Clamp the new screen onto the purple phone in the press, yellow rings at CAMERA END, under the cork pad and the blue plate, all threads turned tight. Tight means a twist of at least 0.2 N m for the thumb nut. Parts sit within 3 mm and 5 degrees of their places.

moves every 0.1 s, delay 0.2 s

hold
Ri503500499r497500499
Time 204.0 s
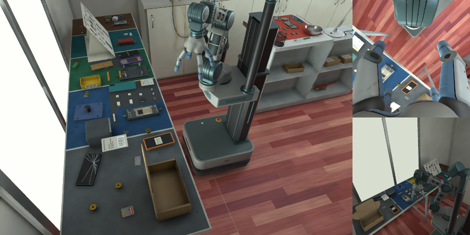C546 R522667502500600500524500403160t500407658i593500658m500593658r407500658e560632555

Ri511500495r489500495
Ri518500490r482500490
Ri521500487r479500487
hold
Ri513500491r487500491
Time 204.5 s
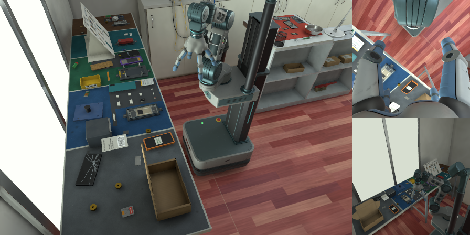C546 R522667502500600500524500403160t500407658i605500652m500593658r395500652e560632555

Ri509500493r491500493
Ri507500494r493500494
hold
R500497500
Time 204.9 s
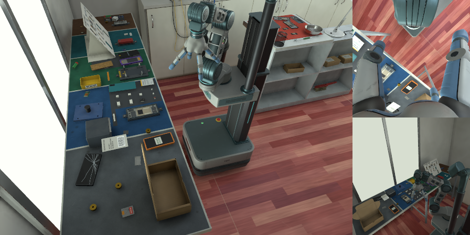C546 R522667502500600500524500403160t500407658i621500641m500593658r379500641e560632555

R500491500e500491500
R500482500e500482500
R500476500e500477500
R500474501e499477499
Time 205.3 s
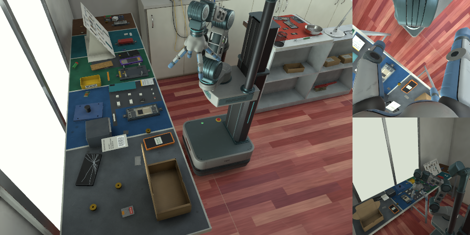C546 R522664502500600500524500403160t500407658i624500639m500593658r376500639e560631555

R500475500e499478499
R500478500e500479500
R500481500e501479501
R500487500e502480502
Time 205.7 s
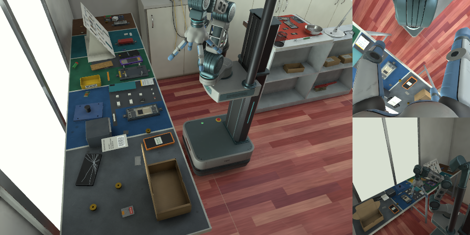C546 R522654502500600500524500403160t500407658i624500639m500593658r376500639e559621555

R500494500
hold
hold
hold
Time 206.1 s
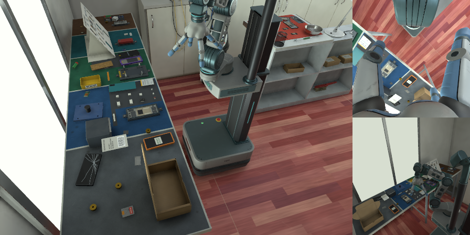C546 R522650502500600500524500403160t500407658i624500639m500593658r376500639e560614555

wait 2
Re495500503
Re490500506
Rt500501500m500499500e489500507
R491504505t500512500m500488500
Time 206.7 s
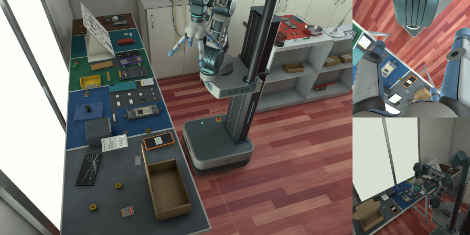C546 R522650502500600500524500403160t500407658i624500639m500593658r376500639e559614556

R477511512
R465518523500499500500t500511500m500489500
R459523535t500510499m500490499
R458525543500499500500t500511500m500489500
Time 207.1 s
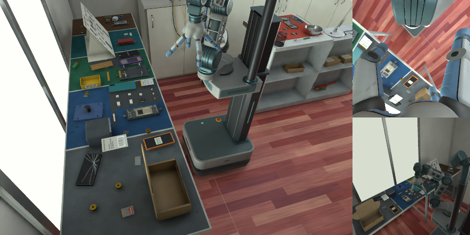C546 R518652504500600500524500403149t500416658i624500639m500585658r376500639e556614558

R460526548500499500500t500511500m500489500
R463526552500499501500t500512500m500489500
R466526555500498501500t500511500m500489500
R466526554t500511500m500489500
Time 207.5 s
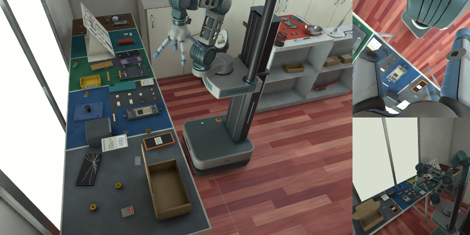C546 R501662520501600500526500403124t500429658i624500639m500573658r376500639e554615565

R462527551t500512500m500489500
R459527548500499500500t500512500m500489500
R458526549t500510500m500488500
R457526549500499501500t500505500m500495500
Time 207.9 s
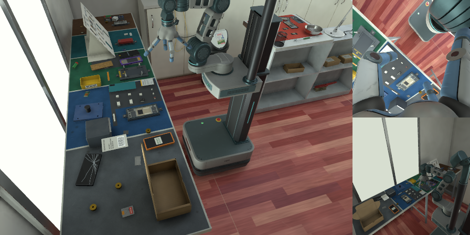C546 R487673542500600500528500404098t500443658i624500639m500560658r376500639e552615570

R457527548t500503500m500495500
R457527547501499501500t500503499m500496499
R457527547t500508498i498500502m500488498r502500502
R458527548501499502500t500503499i500500499m500495499r500500499
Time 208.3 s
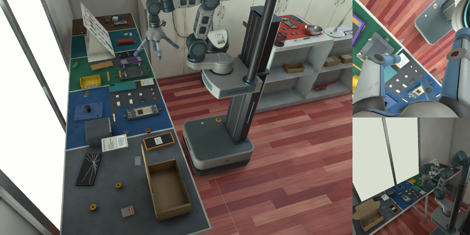C546 R469684562501600499529499404080t500452658i624500638m500551658r376500639e540611572

R458527548500499502500t500498500m500500501
R457527548500498501500t500495501m500504501
R457527548
R457527547501499501500
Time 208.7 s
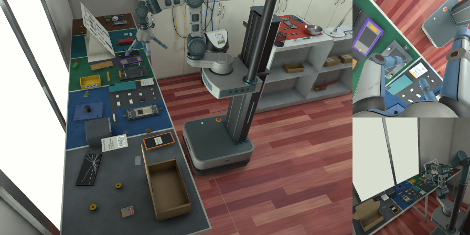C546 R452695582501600499531499405068t500456657i623500639m500544657r377500639e521611578

R457526547501499502500
R459525545
R463523541
R470519533501499501500
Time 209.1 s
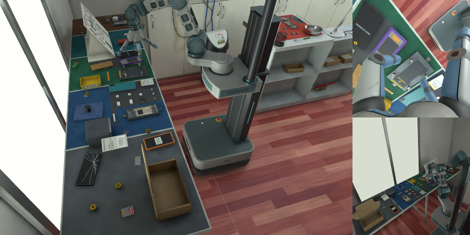C546 R435706602501600499533499406075t500453657i624500638m500547658r376500638e501618588

R476515525
R484510516
R493504507500500501500
hold
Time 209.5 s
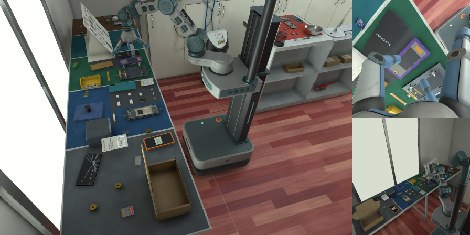C546 R422714616501600500534500406075t500453657i624500638m500547658r376500638e488628597

hold
hold
hold
hold
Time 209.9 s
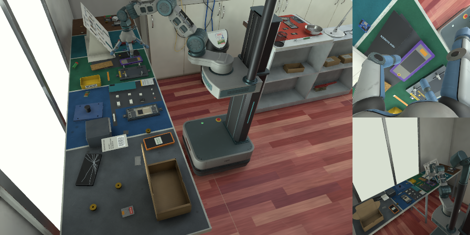C546 R420715618500600500534500406075t500453657i624500638m500547658r376500638e486630598

hold
R499500499
hold
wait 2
R500510499
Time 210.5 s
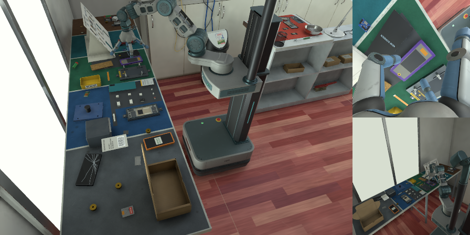C546 R420715618500600500534500406075t500453657i624500638m500547658r376500638e486630598

R500521499
R500525498
R501521499
R501514499
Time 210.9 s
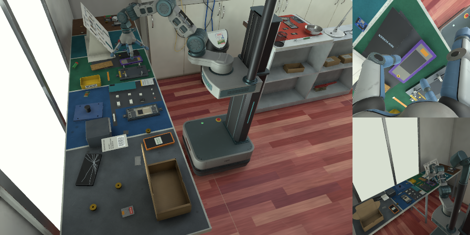C546 R420719617500600500534500406075t500453657i624500638m500547658r376500638e485631598

R500509500
hold
R500501500
R500500500
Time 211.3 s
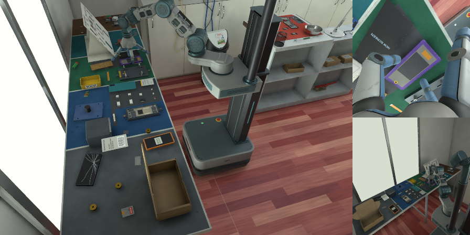C546 R420726617500600500534500406075t500453657i624500638m500547658r376500638e484633598

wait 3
Rt500505500m500495500
hold
Rm500495500
Rt500505500m500495500
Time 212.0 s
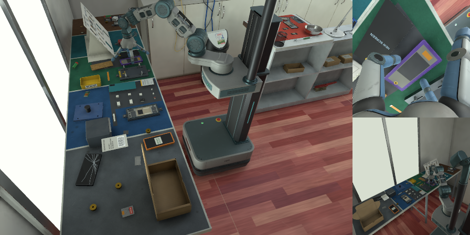C546 R420727617500600500534500406074t500454657i624500638m500546658r376500638e484633598

Rm500495500
Rt500505500m500495500
Rt500505500m500495500
Rm500495500
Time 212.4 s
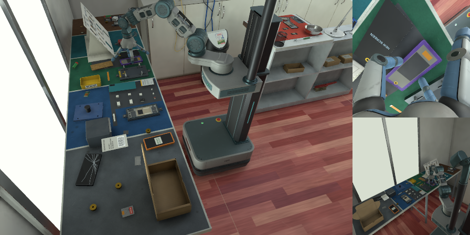C546 R420727617500600500534500406061t500460657i624500638m500540658r376500638e484633598

Rt500505500m500495500
Rt500504500m500495500
Rt500499500m500495500
Rt500502499m500496498
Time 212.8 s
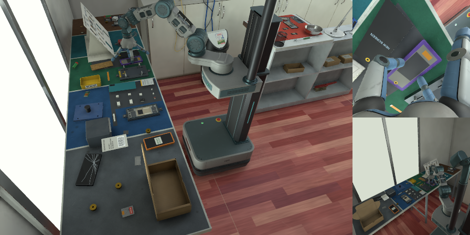C546 R420726617500600500534500406051t500465657i624500638m500535658r376500638e484633598

Rt500506498i498500502m500491497r502500502
Rt500510497i494500505m500486495r506500505
Rt500510497i493500506m500485495r507500506
Ri493500506r507500506
Ri493500505r507500505
Ri493500505r507500505
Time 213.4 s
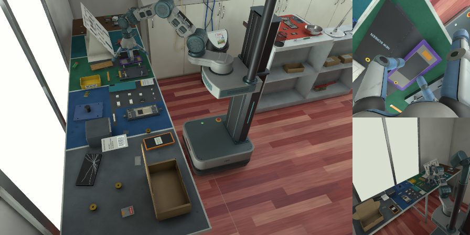C546 R420726617500600500534500406050t500465657i619500642m500534658r381500642e484633598

Ri493500505r507500505
Ri493500505r507500505
R500492500i493500505r507500505
R500478500
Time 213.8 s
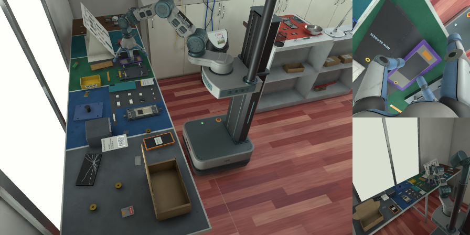C546 R420726617500600500534500406050t500465657i612500648m500534658r388500648e484633598

R502468490500501501500i498500501r502500501
R506467473500502500500i502500499r498500499
R509476456500503500500
R511488447500503500500i500500499r500500499
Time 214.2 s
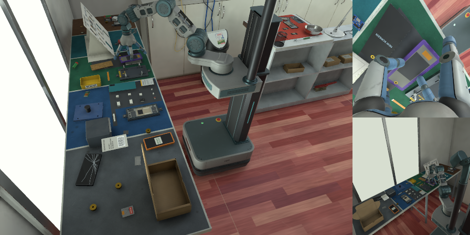C546 R420719616500600500534500406050t500465657i605500653m500534658r395500653e486630597

R512496447500503499500i501500499r499500499
R510499452500503499500
R508500460i496500502r504500502
R507500469500502500500
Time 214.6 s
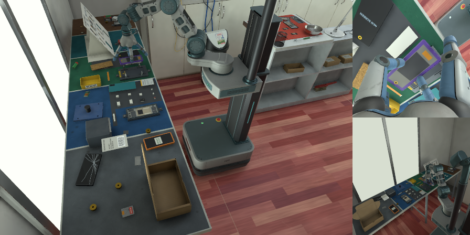C546 R425713596500600500530500404050t500465657i606500652m500534658r394500652e492623586

R505500480
R502500490i495500502r505500502
R500499498
Ri495500502r505500502
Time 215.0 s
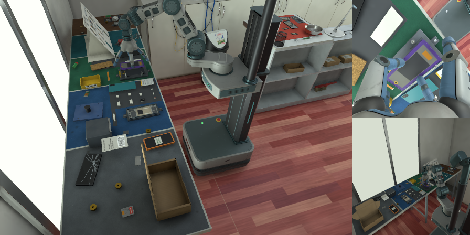C546 R427713582500600501527501404050t500465657i603500653m500534658r397500653e494621579

hold
hold
hold
R500500501
hold
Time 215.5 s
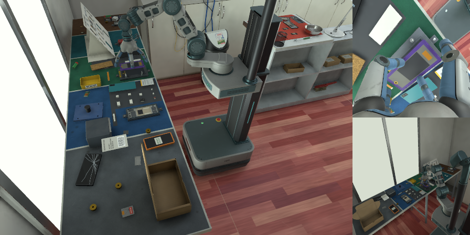C546 R427713582500600500527500404050t500465657i598500655m500534658r402500655e494621579

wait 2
R501509500
R502518500
R501522500
R501520500
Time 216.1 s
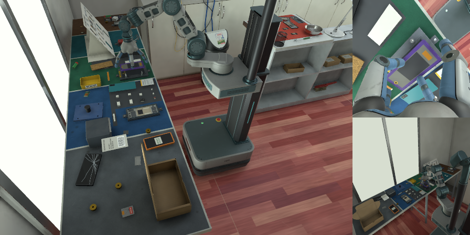C546 R428716582500600500527500404050t500465657i598500655m500534658r402500655e494621579

R500516500
R500512500
R500508500
R501505500
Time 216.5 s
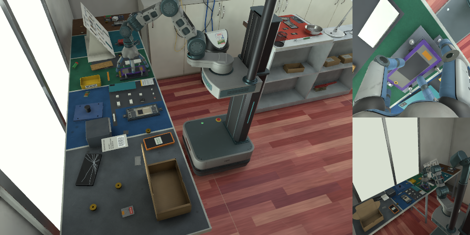C546 R428724582500600500527500404050t500465657i598500655m500534658r402500655e491623579

hold
hold
hold
R500501500t500506498i507500497m500491496r493500497
Rt500498499i518500490m500501498r482500490
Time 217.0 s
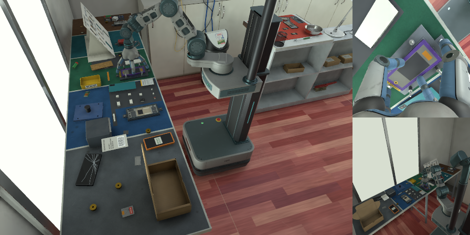C546 R428725582500600500527500404050t500465657i598500655m500534658r402500655e490624579

Rt500492500i521500487m500509500r479500487
Rt500491500i516500489m500510500r484500489
Rt500491501i511500491m500510501r489500491
Rt500497500i508500493m500505500r492500493
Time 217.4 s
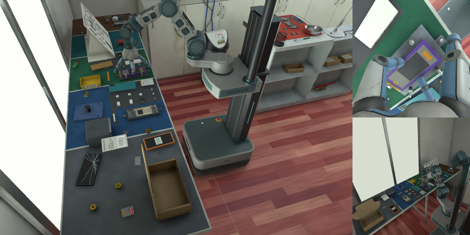C546 R428725582500600500527500404057t500461657i615500646m500537657r385500646e490624579

Rm500501500
Rt500501500
Ri501500499r499500499
hold
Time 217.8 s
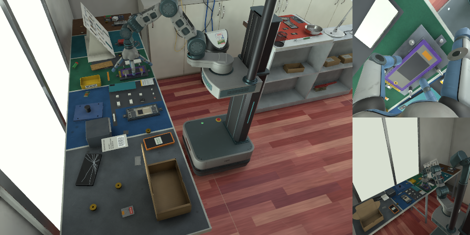C546 R428725582500600500527500404069t500456657i624500638m500544657r376500638e490624579

hold
R500486502t500499500m500501500
R499473508
R496472526500499500500
R492482544500497500500t500499500
R489492555499497500500
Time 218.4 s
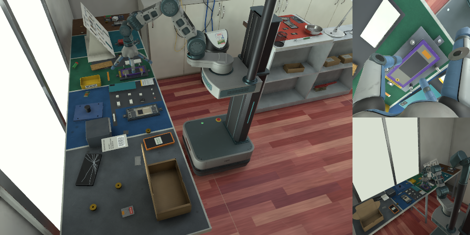C546 R427720583500600500527500404069t500456657i624500638m500544657r376500638e492622580

R489497558499497500500
R490500559500497500500
R489500559501497500500
R489500559500497500500
